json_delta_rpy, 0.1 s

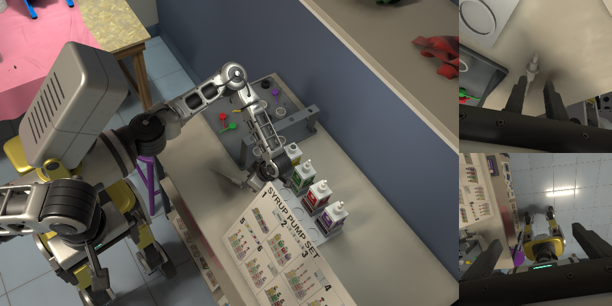R 341 -25 586, 0 0 -100, 0 -100 0, 110. L 186 483 72, -41 -14 -90, 32 -95 0, 28. Base. Camera 642 -20 1302, -40 36 -84, 62 78 4

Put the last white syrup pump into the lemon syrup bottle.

{"left": {"position": {"x": 9.4, "y": 4.1, "z": -2.2}, "rotation": {"roll": -1.1, "pitch": 3.6, "yaw": -0.3}}}
